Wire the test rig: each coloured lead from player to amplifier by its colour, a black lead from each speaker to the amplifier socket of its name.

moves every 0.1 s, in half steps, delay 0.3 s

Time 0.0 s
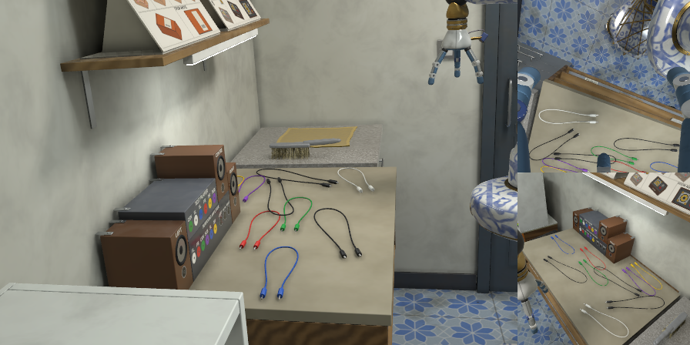C518 R650589715501600500466500406142t500418647i571541647m429541647e711536663

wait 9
R498500499
R483502494t500506500i495497500m505497500
R465506486498504499500t500512500i490494500m510494500
R437512468495512496500i490494500m510494500
R413516452492520493500t500509499i491495499m509495499
R397518442488526492500t500506500i491495500m509495500
R393520441485530493500t500506500i490495500m510495500
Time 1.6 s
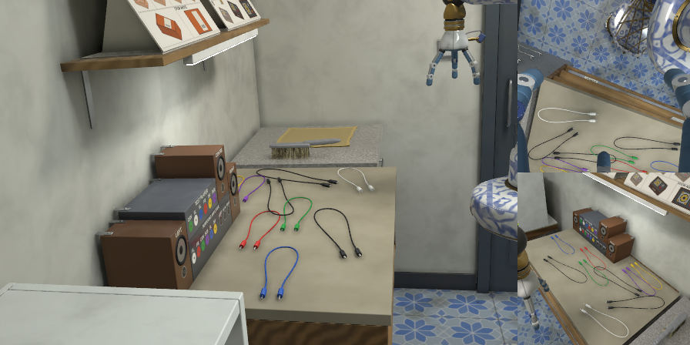C518 R647589714501600499465500406136t500424647i566538647m434538647e708535663

R394520439483534494500t500506500i490494500m510494500
R396520440483538494500t500507500i490494500m510494500
R393518441480540496500t500507500i490494500m510494500
R391520441478540495500t500508500i490494500m510494500
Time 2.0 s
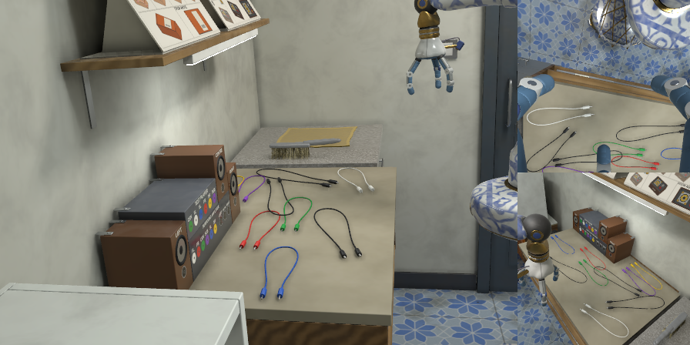C518 R626593703506599491448495415111t500434647i554531647m446531647e686532658

R391520441478542497500t500508500i490494496m510494496
R395520442479542499500t500509500i490494492m510494492
R396520440478542501500t500509500i490494489m510494489
R396518440478540503500t500509498i490494489m510494489e437530487
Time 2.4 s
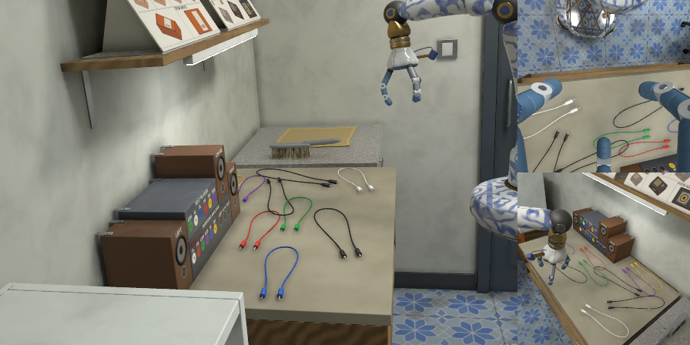C518 R603597689507597476426489433088t500443647i543525647m457525647e662535653

R394518439479540506500t500511493i490494493m510494493e443530487
R394518439481538506500t500512489i491495496m509495496e453530490
R398520441481534506500t500513488i492495499m508495499e457530490
R399522441483530507500t500511492i495497499m505497499
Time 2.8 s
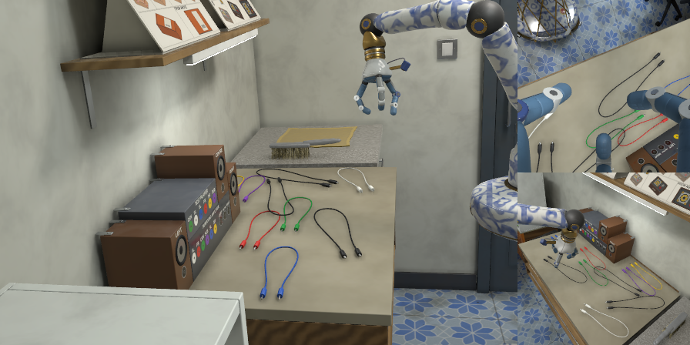C518 R580601676499592461410482460060t500454646i530517636m470517636e645542650

R412526447487526506500t500508496i495498500m505498500
R429528459491518508500t500506499
R454522474494510506500t500505500i498499500m502499500
R472514484t500505500
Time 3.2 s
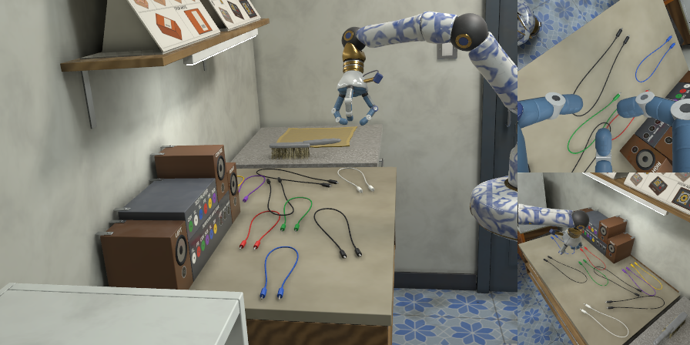C518 R558606663486587452404476486035t500469634i520511633m480511633e634549648

R487506494t500502500
Rt500505498i495497497m505497497
Rt500502500i500499500m500499500
Rt500503499i496498498m504498498
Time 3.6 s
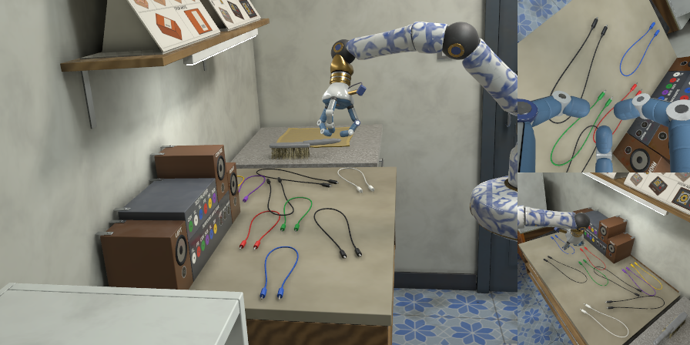C518 R546611656479584450404473495027t500476633i517510633m483510633e629553647

Rt500501501i502501501m498501501
B504504500
B511511500
B519519500
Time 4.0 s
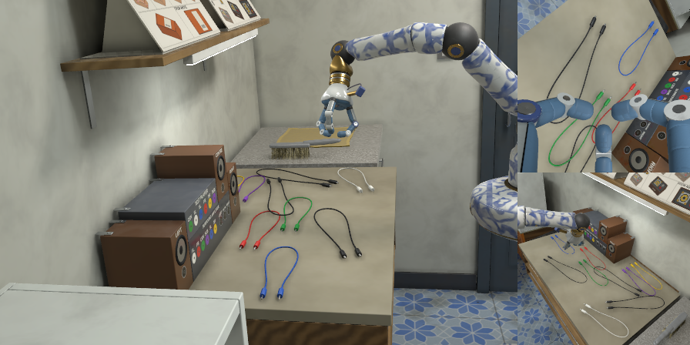C518 R546611656479584450404473496021t500479632i515509632m485509632e629553647

B525526500
B531532500
B536537500
B539540500
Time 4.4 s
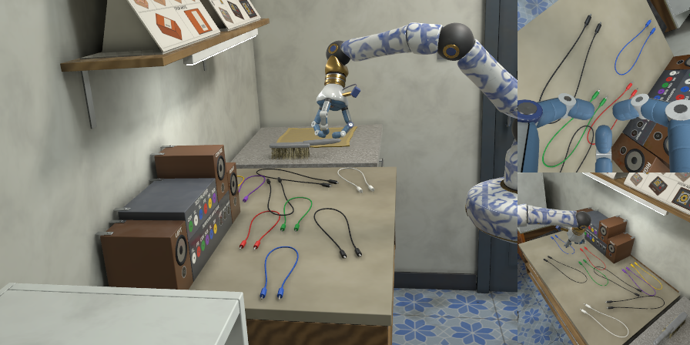C518 R540611653478584449404472496023t500480633i517510632m483510632e624553644

B540541500
B540540500
R500500500 B538539500
B534535500
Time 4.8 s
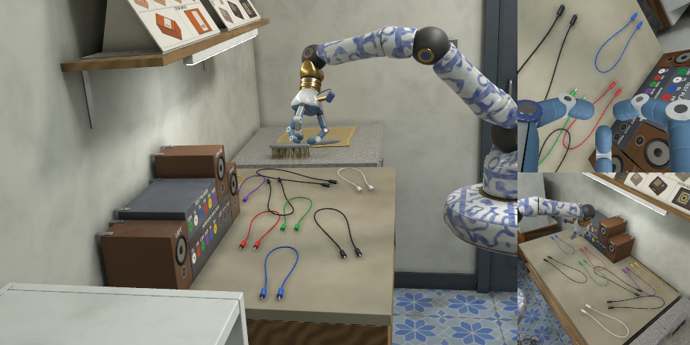C518 R521611644478584450404473496023t500480633i517510632m483510632e605553635

B530531500
B524525500
B516517500
B509509500
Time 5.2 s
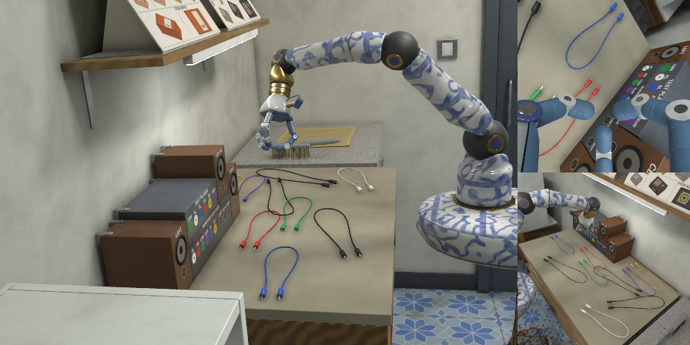C518 R500611633479584450404473495023t500480633i517510632m483510632e584553625

hold
hold
hold
hold
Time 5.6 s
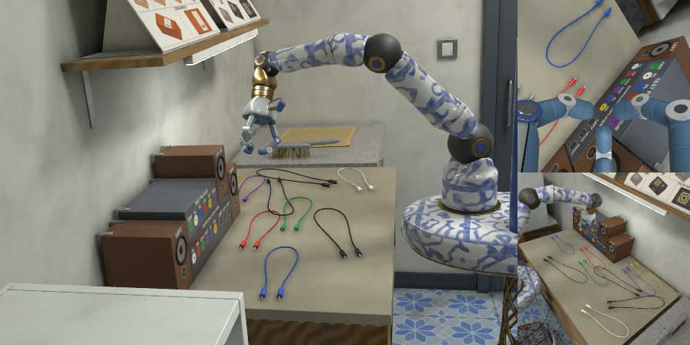C518 R490611628479584450404473495023t500480633i517510632m483510632e574553620

hold
hold
hold
R500506500e500506500
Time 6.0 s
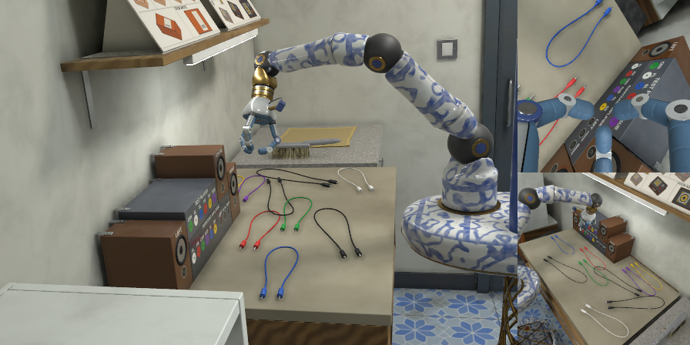C518 R490611629478584450404473496023t500480633i517510632m483510632e574553620

R500518500e500518500
R500530500e500532500
R500540500e500540500
R500548500e500542500
R500552500e498542499
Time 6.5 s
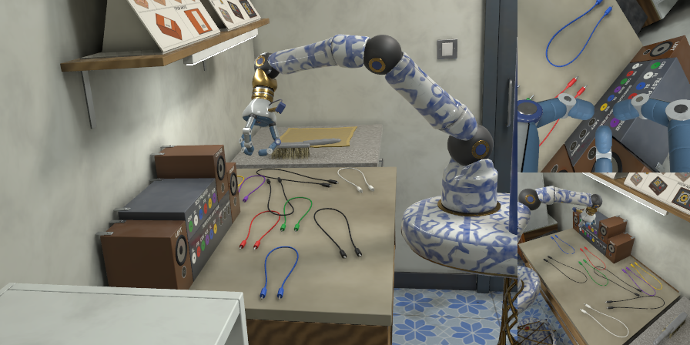C518 R490613629478584450404473496023t500480633i517510632m483510632e574555620

R500544500e500540500
R500538500e500540500
R502538501e500540500
R500542500e500542500
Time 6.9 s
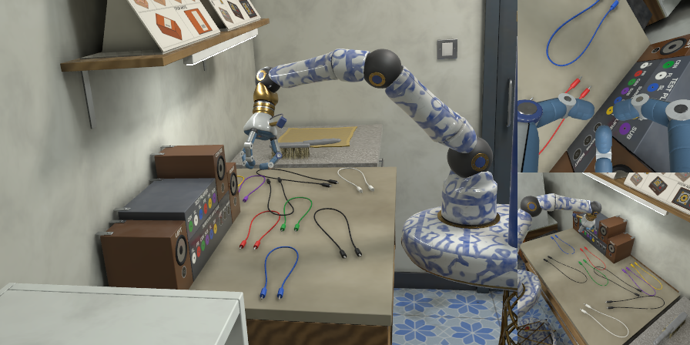C518 R490623629478584449404473495023t500480633i517510632m483510632e574564620

R500542500e500542500
R500540500e500542500
R500540500e500542500
R500538500e500540500
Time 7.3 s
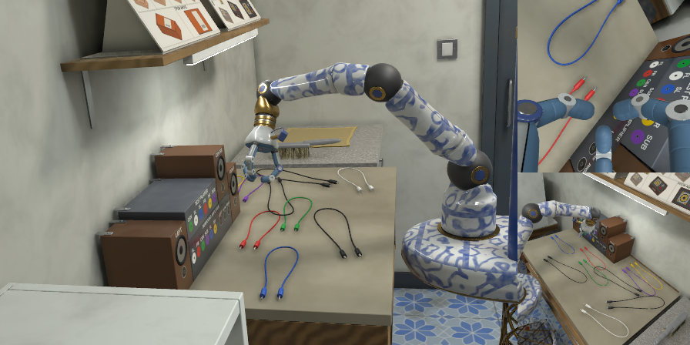C518 R490632629478584449404473495023t500480633i517510632m483510632e574573620

R500540500e500540500
R500538500e500540500
R502540501e500542500
R502538501e500542500
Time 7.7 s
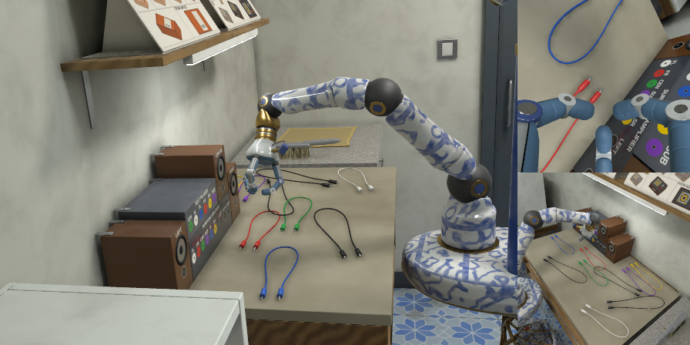C518 R490641629478584450404473496023t500480633i517510632m483510632e574582620

R500530500e502542501
R500518500e502528501
hold
hold
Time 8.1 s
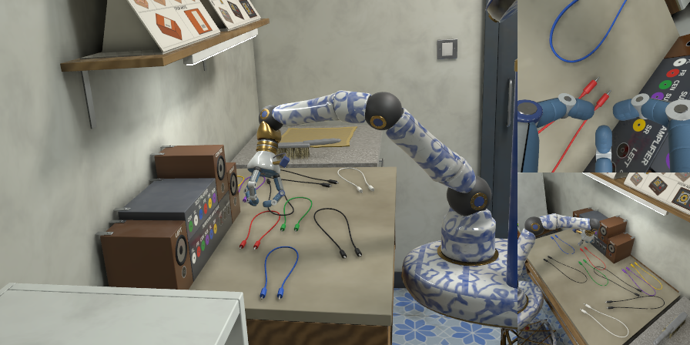C518 R490650629478584449404473496023t500480633i517510632m483510632e574590620

hold
hold
hold
R500516500
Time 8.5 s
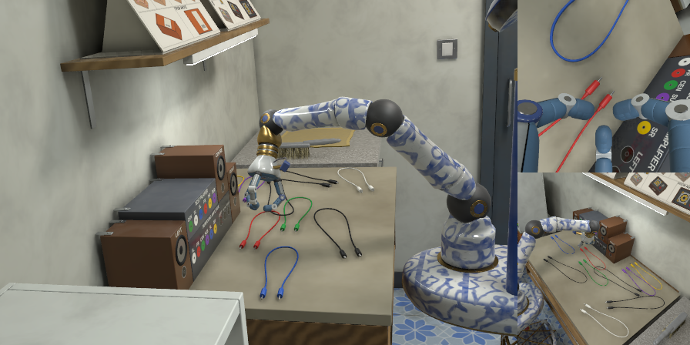C518 R490652629478584450404472496023t500480633i517510632m483510632e574594620

R500532500
R502550501
R502558501
R502550501
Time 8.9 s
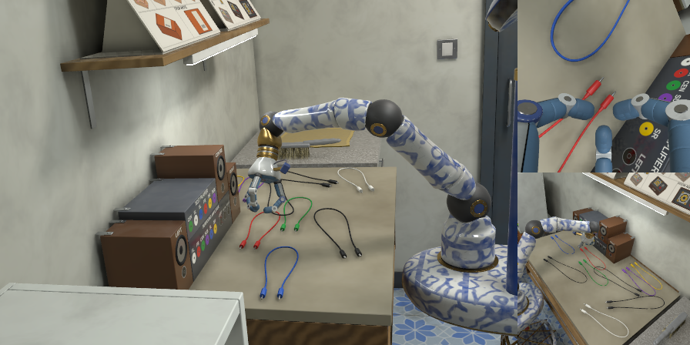C518 R490654629478584449404473495023t500480633i517510632m483510632e574594620

R502530501503500499500
R502514501
hold
hold
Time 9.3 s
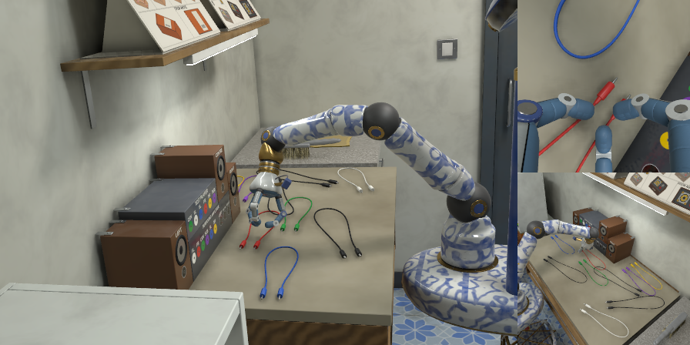C518 R490665629478583449404472496023t500480633i517510632m483510632e572596619

hold
R496504492
R491512484
R486522478
R488526479
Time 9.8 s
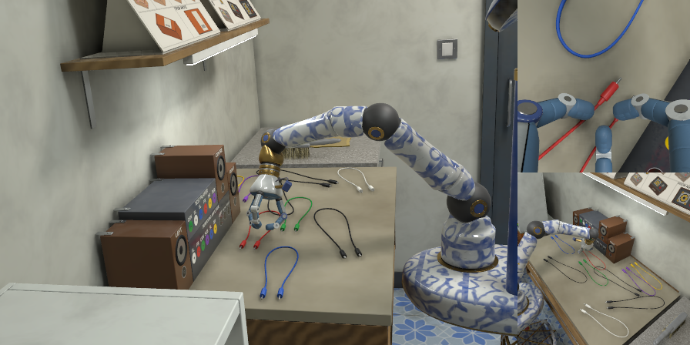C518 R491666629479584450404473495023t500480633i517510632m483510632e572596619

R492528485
R496526492e491510491
R499522497e494508494
R500516500e497506497
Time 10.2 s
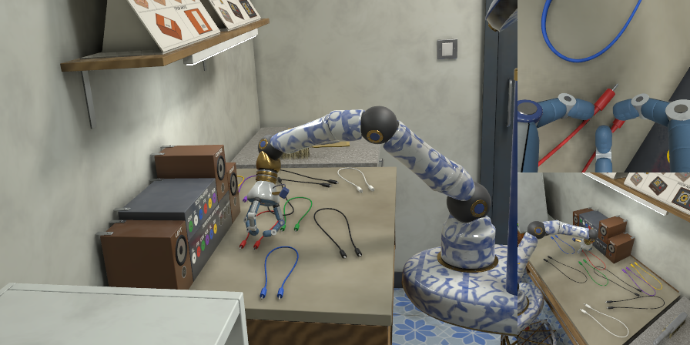C518 R488670625479584450404473495023t500480633i517510632m483510632e570598618

R500508500
hold
R499506502499500502500t500498501
Rm499500501
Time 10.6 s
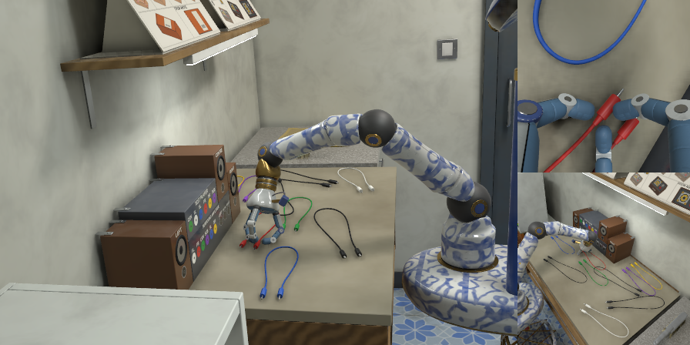C518 R488674624479584450404473495022t500481632i517510632m483510632e569599616

hold
Rt500502501i498499501m501499501
Rt500504501i496498501m504498501
Ri496498500m504497500
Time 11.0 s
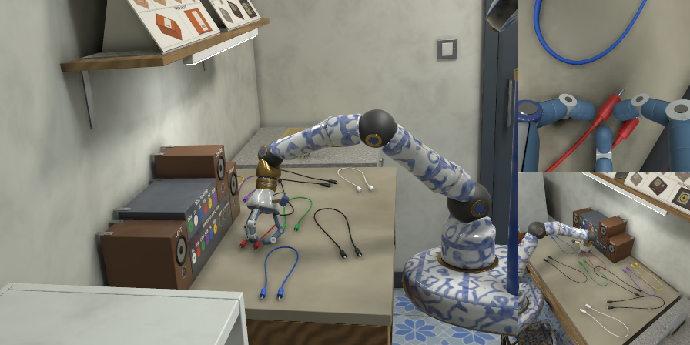C518 R488674624479584450404473495022t500481632i517510632m483510632e569599616

R498506499t500505500i495497500m504497500
Rt500504500i499500500m504497500
R498506499t500504500m504497500
Rt500504500m505497500
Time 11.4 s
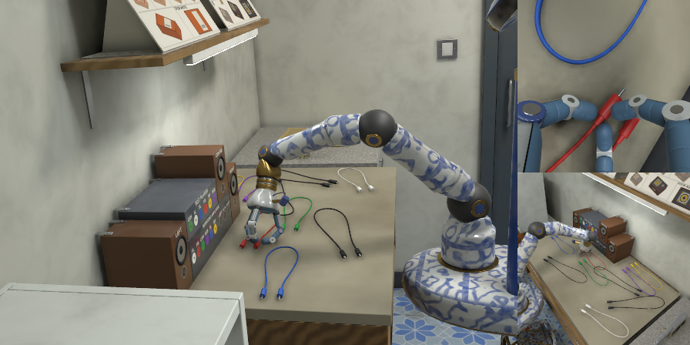C518 R488674624479584450404473495016t500484633i514508633m486509633e569599616

Rt500500499i499499500m501499499
Rt500502498i495497498m504497497
Rt500504498i494496497m505496496
Rt500504498
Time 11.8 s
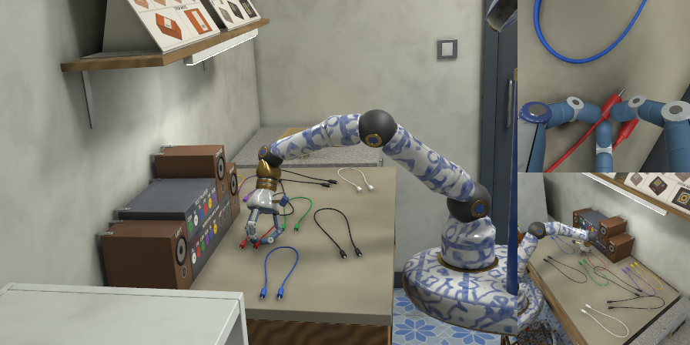C518 R488674624478584450404472495011t500488633i514509633m490506633e569599617

hold
hold
R498494499
R498482499
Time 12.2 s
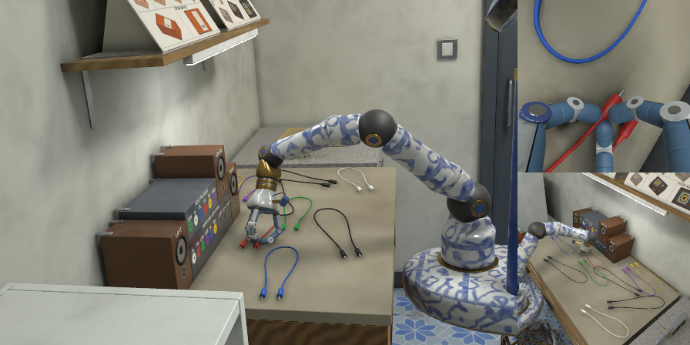C518 R488674624478584450404472495008t500488633i511507631m491506633e569599617

R500472500i498499500
R500464500t500504497i497498499m505496496
R500462500t500505497m506496495
R500462500i497498499m507495495
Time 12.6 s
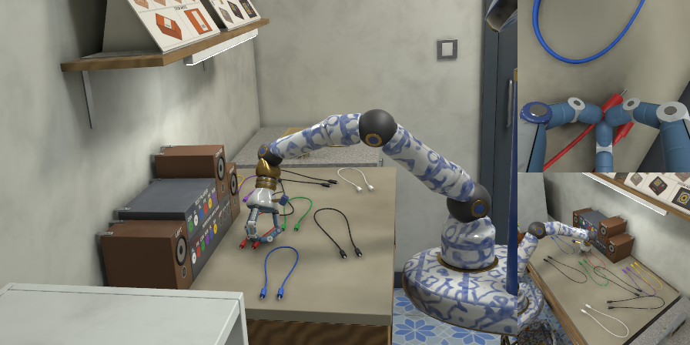C518 R487673624478584450404472495005t500489632i509505630m492506633e569599617

R500462500t500506497i497498499m507494494
R500466500t500506496i496498498m508494493
R500478500
Rt500507496m509493493
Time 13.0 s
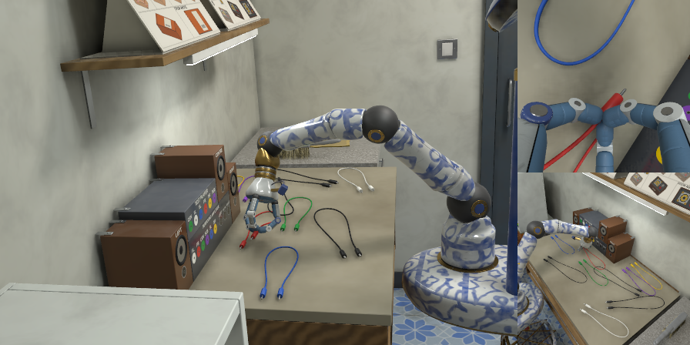C518 R487665624478584450404472495002t500490632i506504629m492506632e571597617

hold
hold
R498492487498502499500
R497482472498508499500
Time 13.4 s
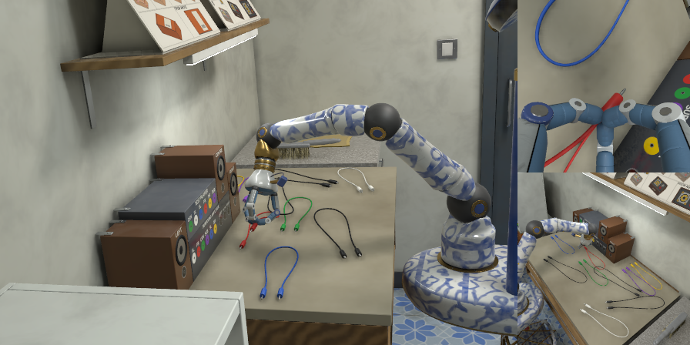C518 R488660624478584450404472495001t500490632i506503629m492506633e572596618

R494480454498528499500e529478463
R493482445496546499500e547468448
R494488441494558500500t500507495i495497497m510492492e556466447
R496494444494560500500t500508495i494496496m511491491
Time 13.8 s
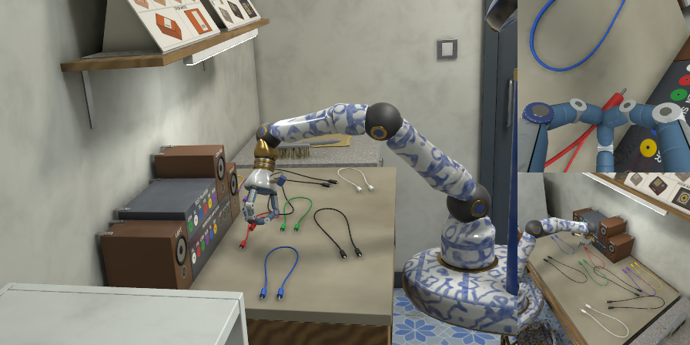C518 R487659621477584450404473498001t500491632i506503629m492507633e573595617

R495498446496562501500t500509494i493496495m512491490
R492498449496562501500t500510493i492496494m513490489
R492498449495562503500
R489500450495562503500i492495494e539504433
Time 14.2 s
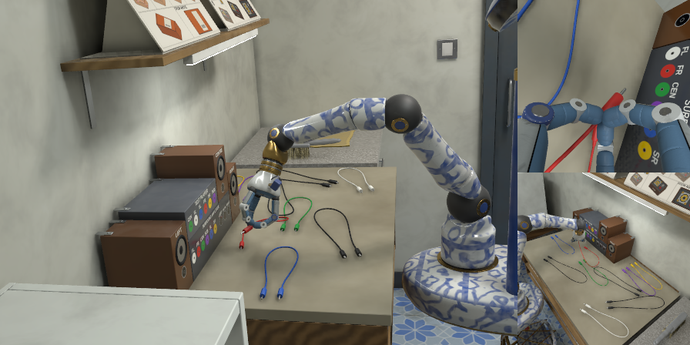C518 R485656609460582459410474536001t500491632i506503629m492506633e584588606

R487500449495562503500e529520419
R481502449496562505500e520538408
R472502451496562505500e507560397
R463504452496560505500e491582396
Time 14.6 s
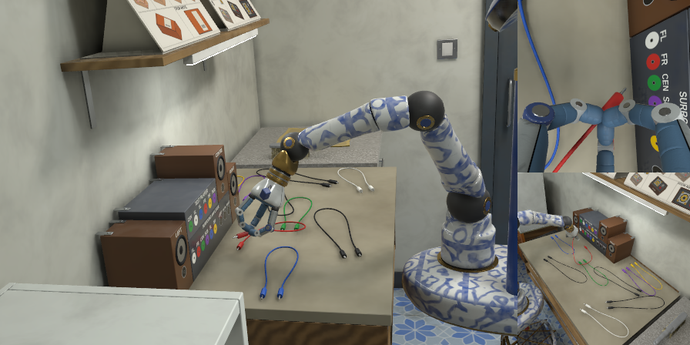C518 R483656599445580478436476573001t500491633i505503629m493507633e594586594

R458514463498552506500
R457522477498540506500
R463524492499522504500
R475520500499508502500t500509494i494496495m511491490
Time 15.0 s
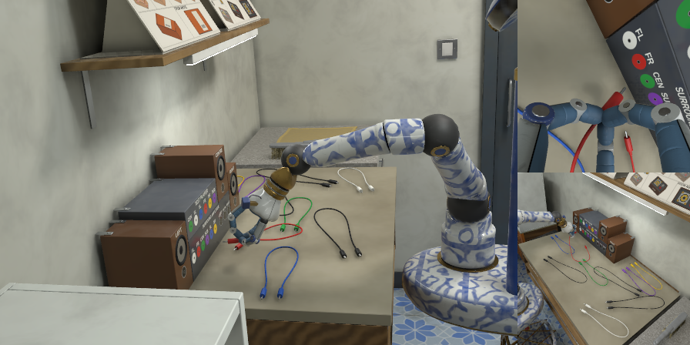C518 R477657589438579502475477594001t500491633i505503630m493507633e595598574

R489510503t500507495i495497497m510492492
hold
hold
Rt500508495
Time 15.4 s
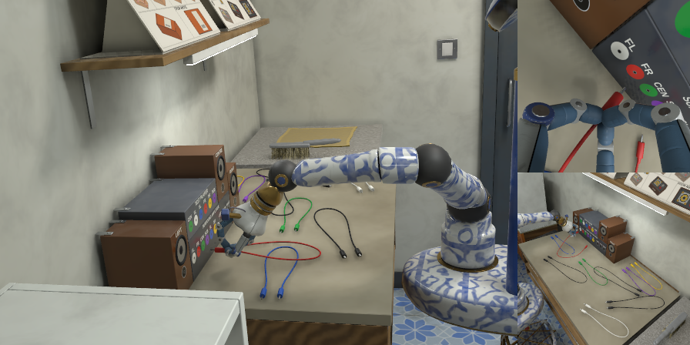C518 R469661586438578514494477597001t500491633i506503630m493507633e588611567

hold
R493498502499498502500
R484496505499496502500
R477496507499494502500
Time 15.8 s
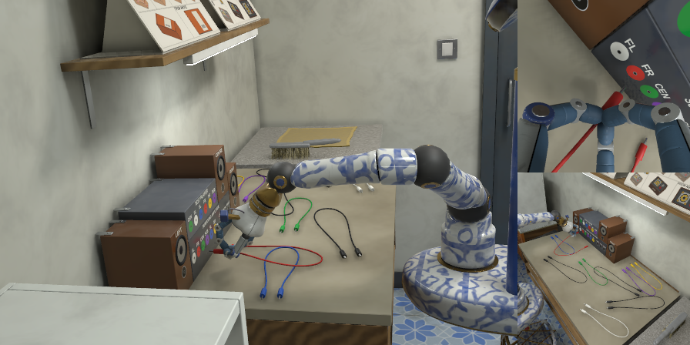C518 R469662586438577514494477597001t500491633i506503630m493506634e588611567

R475500506
R479502506499496502500
R488506504
R492504506
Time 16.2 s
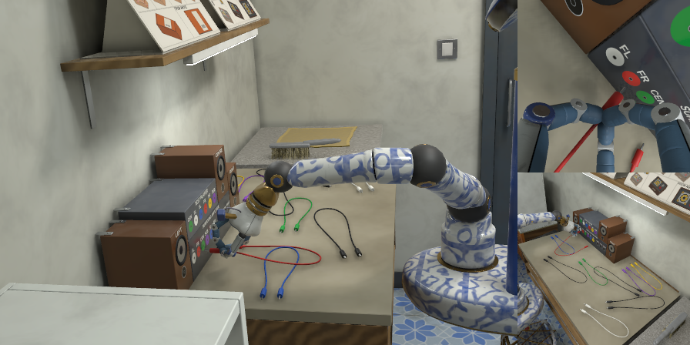C518 R466661587437577512492478597001t500491633i506503630m493507634e586611569

R494504504
R494504504
R494502504
R495500503
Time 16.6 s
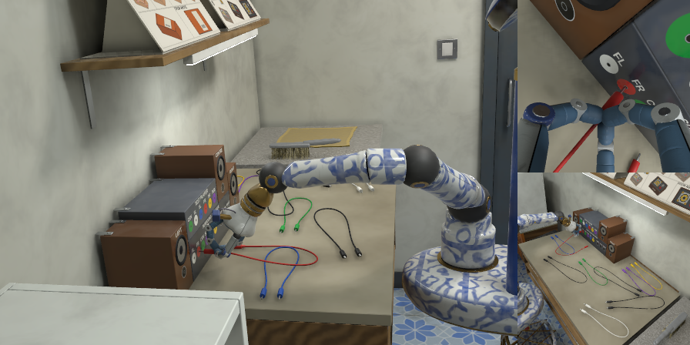C518 R462662588436576511490478597001t500491633i506503630m493507634e583612570

R493498502t500509494i494497496m511491491
R492498499i493496495m512491490
R494498500t500510493i492495494m513490489
Rt500511492i491495493m514490487
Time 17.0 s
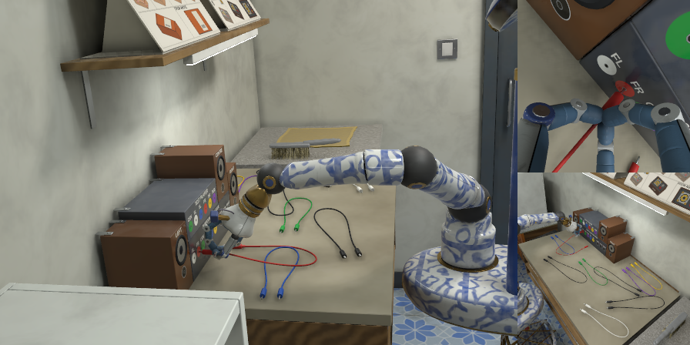C518 R461663589436576511490478597001t500491633i506503630m493507634e582612571

hold
hold
R497500501t500513491i489494491m516488485
R495502503t500517486i483490484m522485477
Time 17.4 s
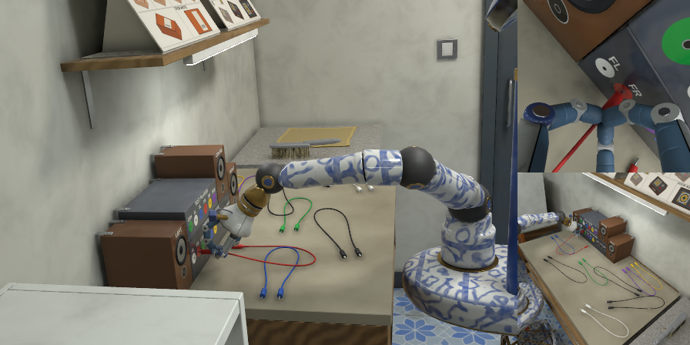C518 R461662589436576511490478597001t500491633i506503630m493506634e581612571

R492502504t500519484i481489481m524484474
R488502504t500522481i479488477m526482469
R484502505t500523478i477486473m528481464
R481504506t500524477i476486472m529481462
